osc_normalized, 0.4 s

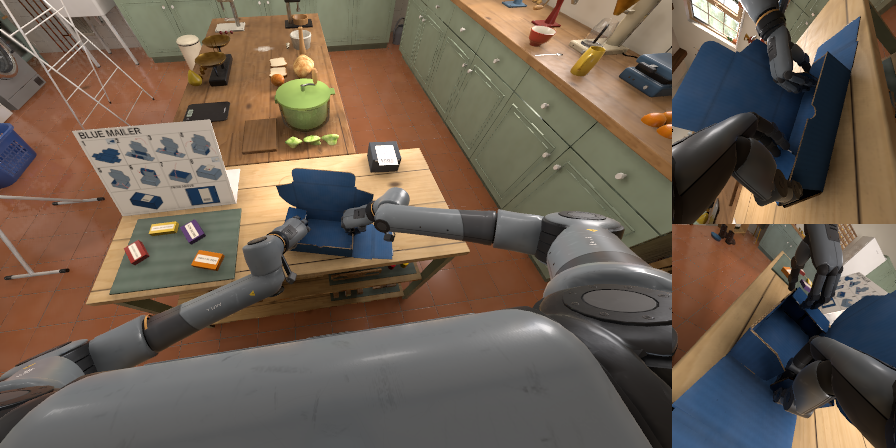R 492 -121 799, 13 -3 -99, 25 97 0, 0, tips 16 36 123, 24 48 124, 6 49 124, -13 50 120. L 468 74 851, 36 18 -92, -67 74 -12, 47, tips 17 -14 124, 26 -78 125, 6 -77 124, -15 -72 121. Head -8 59. Camera 113 -9 1494, 52 -7 -85, -14 -99 0

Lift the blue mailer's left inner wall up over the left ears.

[0.000, 0.000, 0.000, 0.000, 0.000, 0.000, 1.00, 0.000, 0.000, 0.000, 0.000, 0.000, 0.000, 0.000, 0.000, 0.000, 0.000, 0.000, 0.000, 0.000, -0.009, -0.025, 0.219, -0.004, 0.011, 0.06, 0.000, 0.000, 0.000, 0.000, 0.000, 0.000, 0.000, 0.000, 0.000, 0.000, 0.000, 0.000, 0.000, 0.000]
